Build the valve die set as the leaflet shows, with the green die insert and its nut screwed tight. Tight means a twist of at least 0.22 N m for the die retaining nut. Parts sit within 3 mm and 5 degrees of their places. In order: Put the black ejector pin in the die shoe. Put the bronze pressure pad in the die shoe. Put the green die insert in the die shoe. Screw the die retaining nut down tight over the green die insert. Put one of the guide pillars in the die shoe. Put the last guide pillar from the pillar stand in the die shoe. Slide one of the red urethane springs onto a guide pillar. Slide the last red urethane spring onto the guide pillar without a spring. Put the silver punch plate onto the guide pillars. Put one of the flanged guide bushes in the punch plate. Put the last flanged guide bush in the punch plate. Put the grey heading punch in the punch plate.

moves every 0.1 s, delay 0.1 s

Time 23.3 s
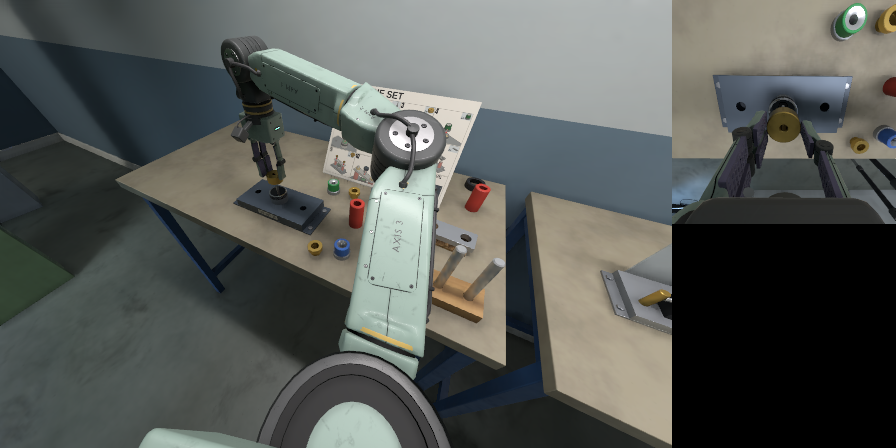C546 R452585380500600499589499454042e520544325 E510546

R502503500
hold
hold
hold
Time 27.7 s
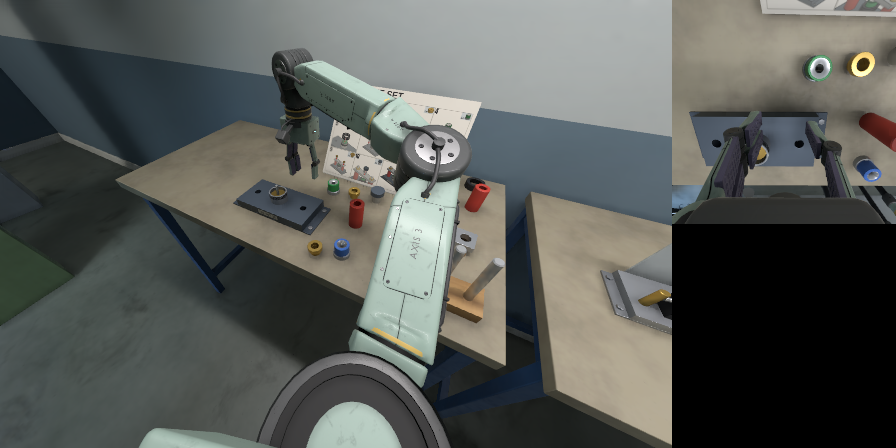C546 R475591391500600500589500454056e531548323 E510546

R536515518
R527515513
R516513508
R507510503
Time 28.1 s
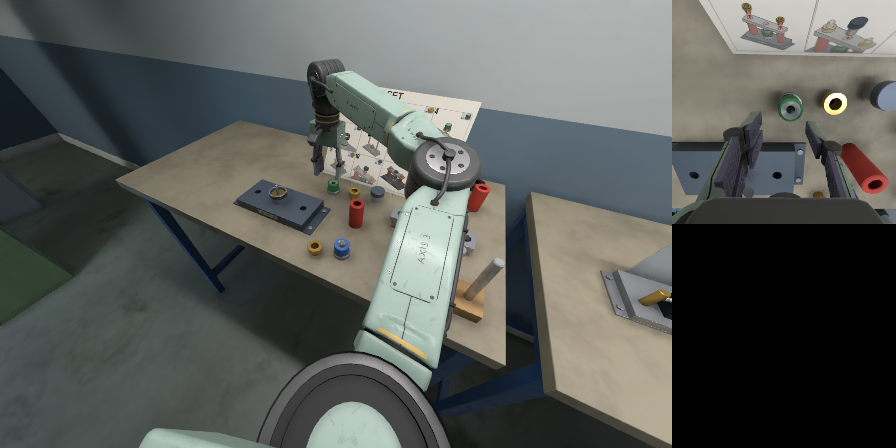C546 R490597399500600499589500454056e536552323 E510546

R502506501
R500504500
hold
hold
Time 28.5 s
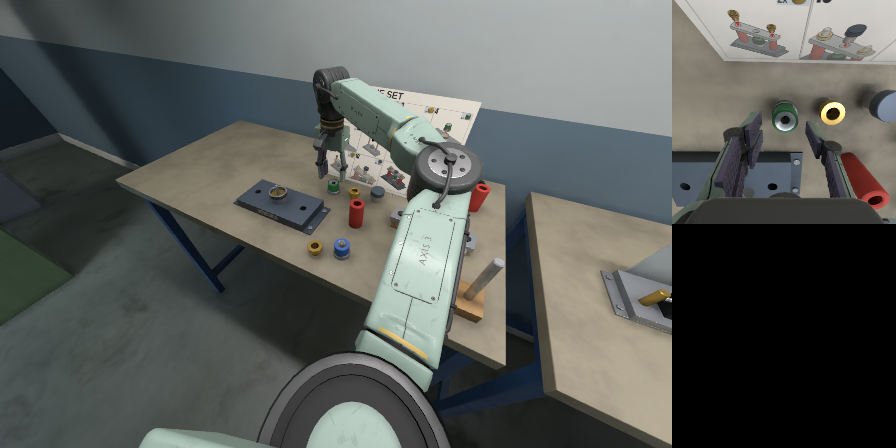C546 R492600400500600500589500454056e537554323 E510546

hold
R501503500
R501508500
R502515500
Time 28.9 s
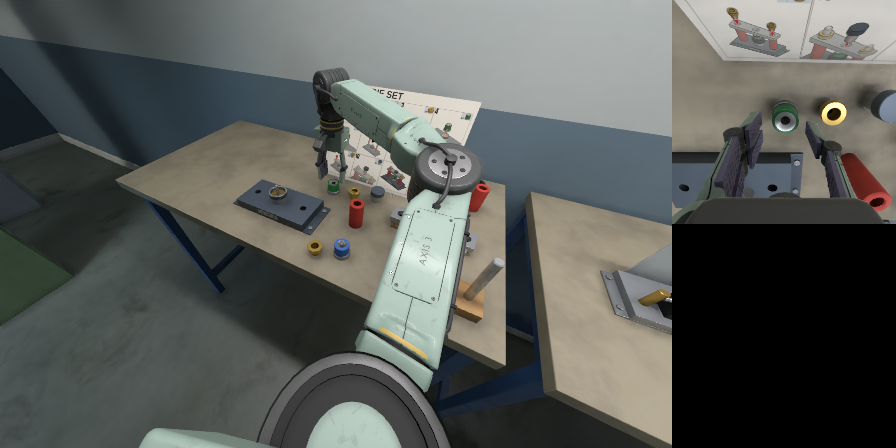C546 R492601400500600500589500454056e537554323 E510546

R501519500501500500488
R501516500
R500510500
R500504500
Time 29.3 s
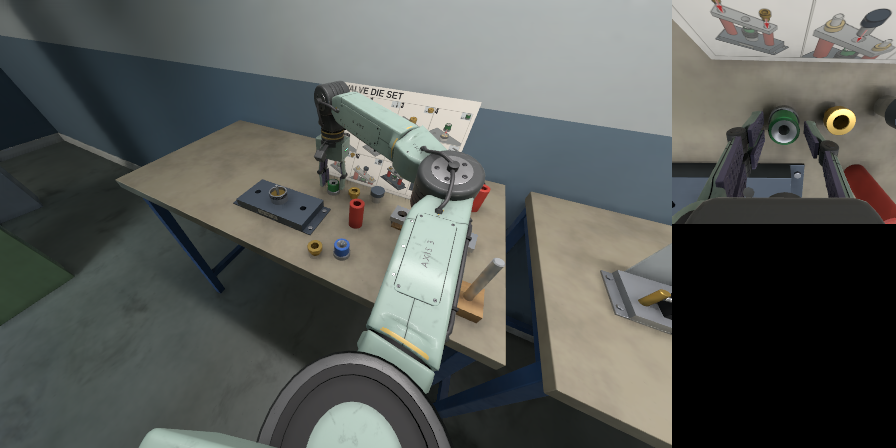C546 R493608400500600501589500454048e539557323 E510546

R500502500
hold
R500500500500500500483
hold
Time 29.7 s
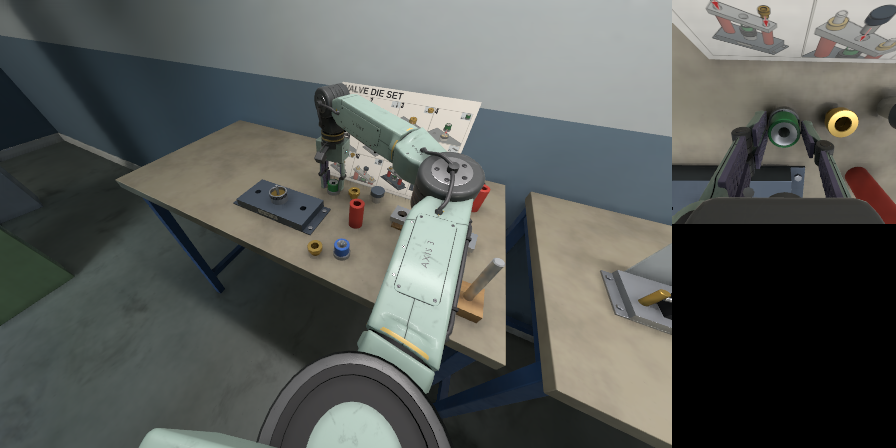C546 R493609400500600501589500454044e539558323 E510546

hold
hold
hold
hold
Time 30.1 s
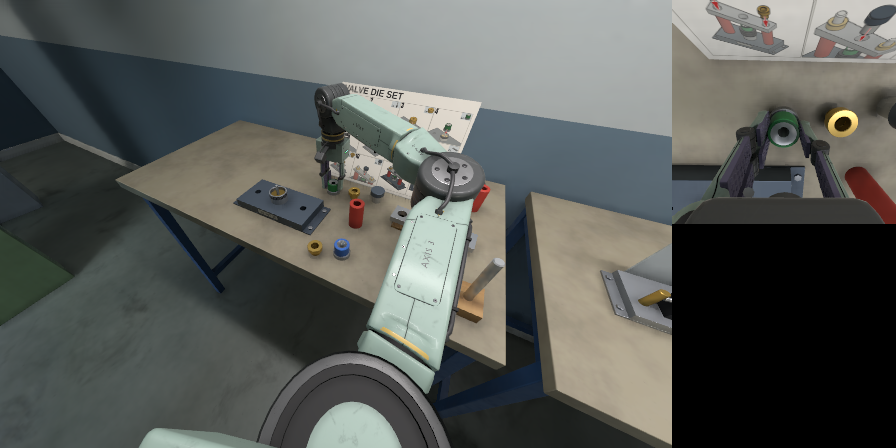C546 R493609400500600501589500454036e539558323 E510546

hold
hold
hold
hold
R499494500
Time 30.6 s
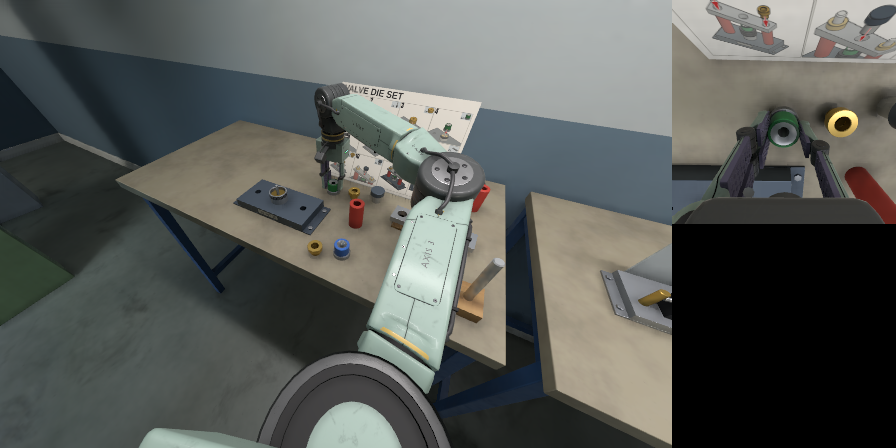C546 R493609400500600501589500454036e539558323 E510546

R496486499
R487475494
R477468488
R467467484
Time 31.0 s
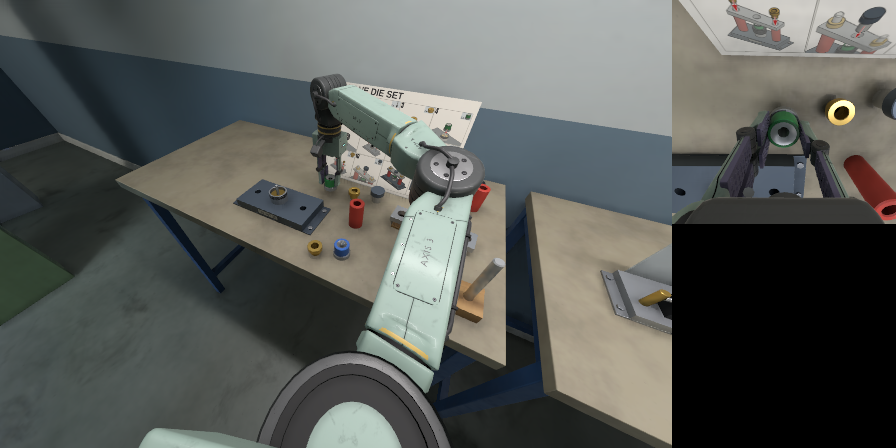C546 R489602398500600501589500454036e538555323 E510546

R459469481
R455473479499499500500
R453475477
R453477477e478484502
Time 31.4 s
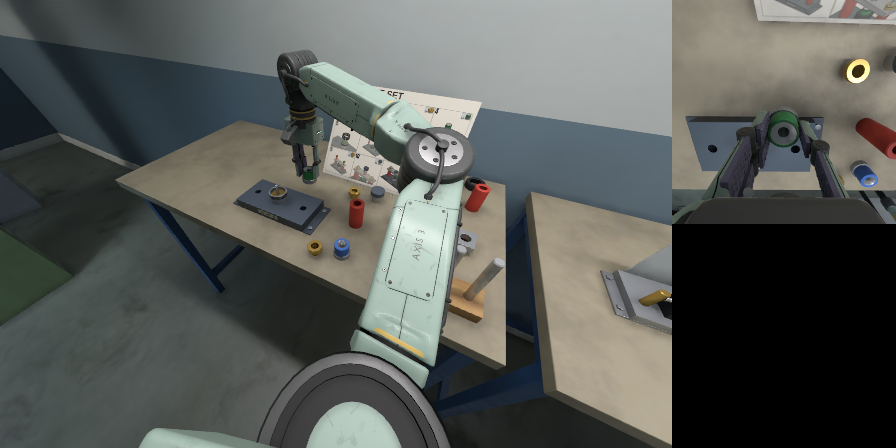C546 R472590390500600500589500454036e532548323 E510546

R456481479e478485502
R463488483
R471495486
R483502492
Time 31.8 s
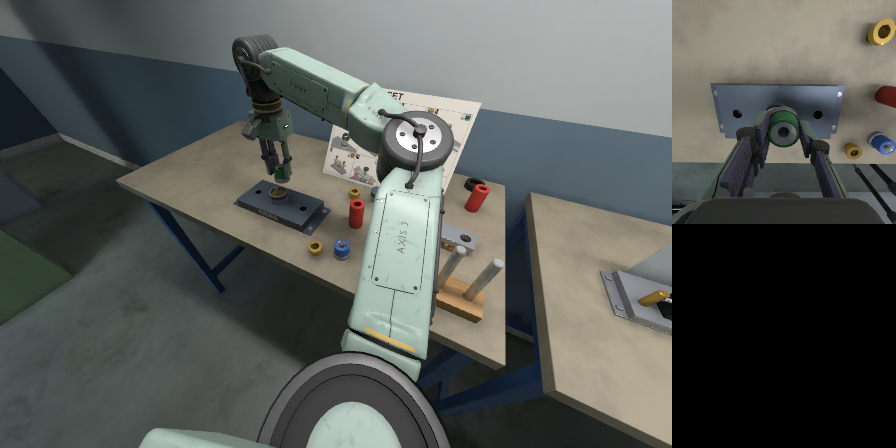C546 R455584382500600500589500454036e523543324 E510546

R493506496
R499507499
hold
R500500500
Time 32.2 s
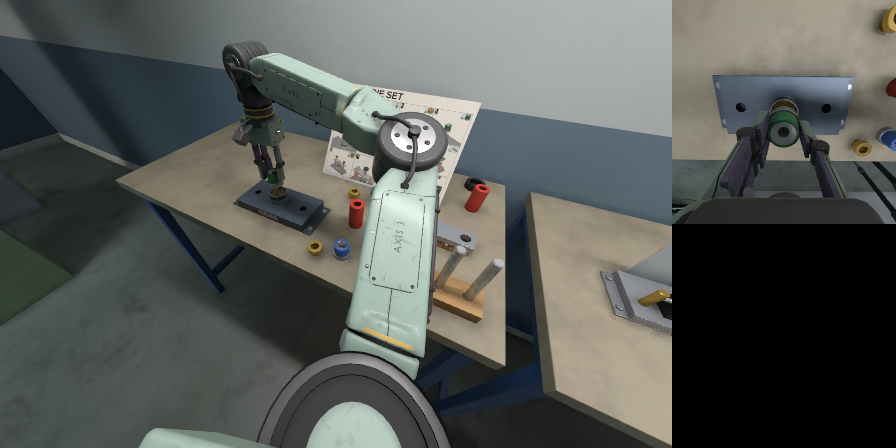C546 R452587380500600500589500454036e521544325 E510546

R500499500
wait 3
R500500500
R500502500
R500503500
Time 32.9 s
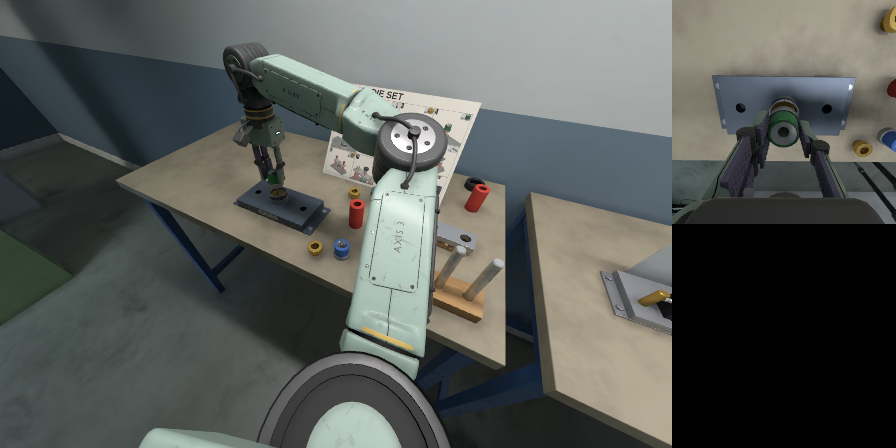C546 R452587380500600500589500454036e521544325 E510546

R500504500
R500504500
R500505500
R500505500
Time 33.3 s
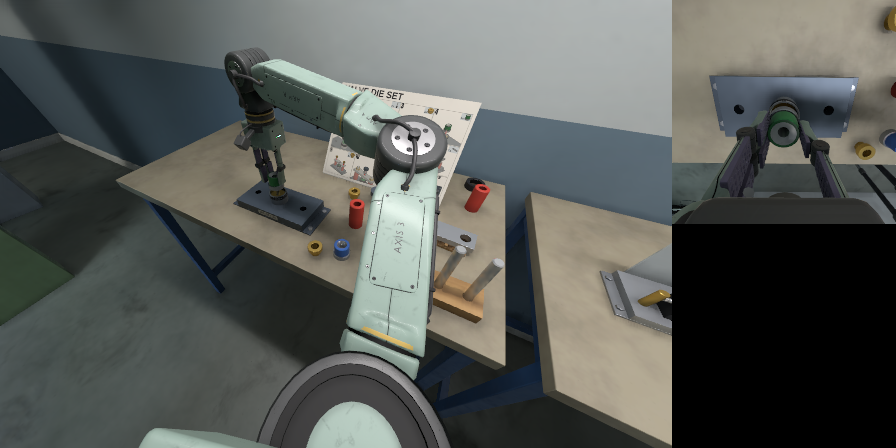C546 R452589380500600500589500454036e522545325 E510546

R500505499
R500504499
R500504499
R500504500
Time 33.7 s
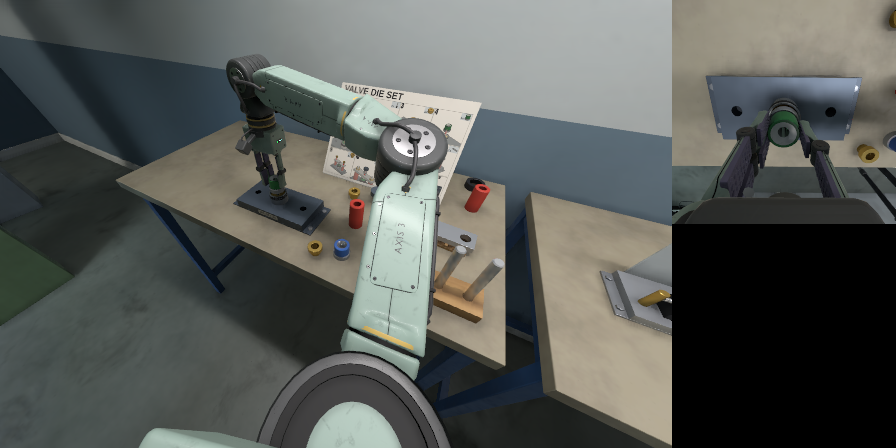C546 R452592380500600500589500454036e522546326 E510546

R500505500
R500504500
R500504500
R500504500
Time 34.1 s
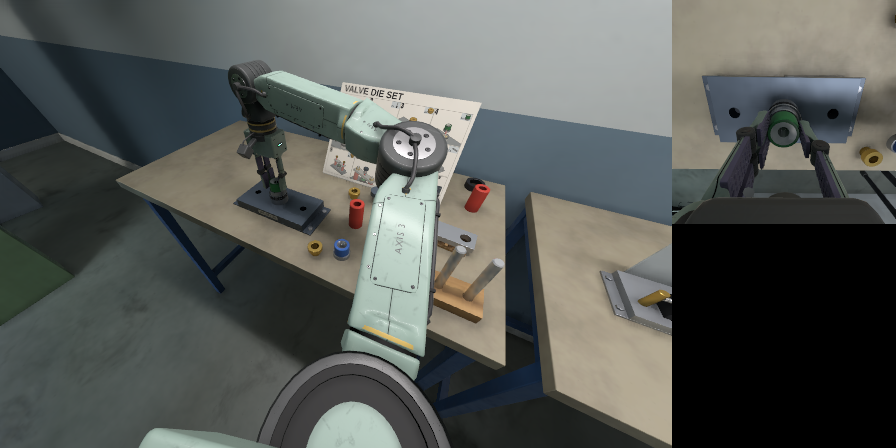C546 R452594380500600500589500454036e523547326 E510546

R500505500
hold
hold
R501500500500500500520
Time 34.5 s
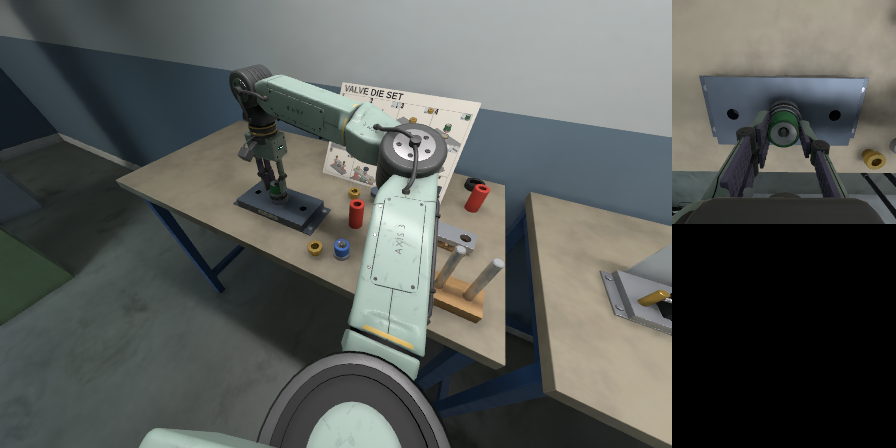C546 R452596380500600500589500454036e523548326 E510546

hold
hold
hold
hold
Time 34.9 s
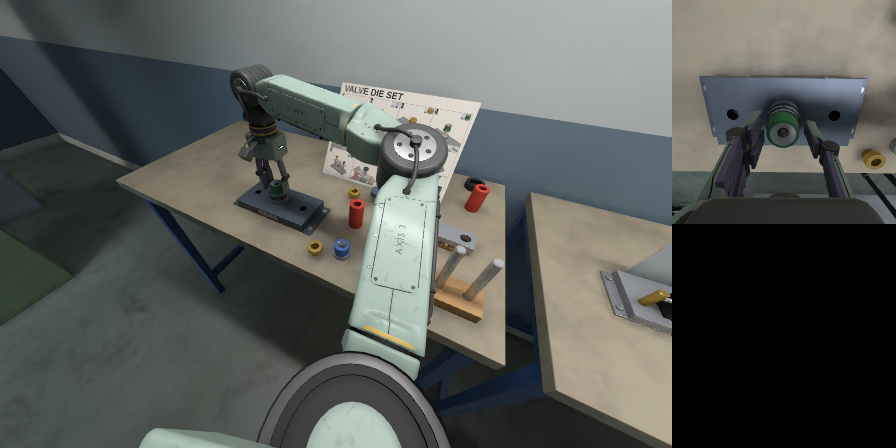C546 R452596380500600500589500454056e523548326 E510546

hold
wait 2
R500490500
R499479499
R498469496
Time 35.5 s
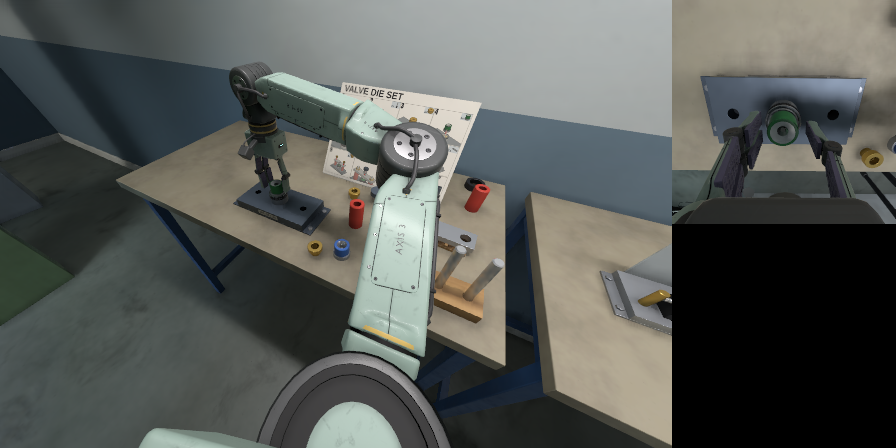C546 R452594380500600500589500454056e523548326 E510546

R496466491
R493472484
R491481479
R492495480
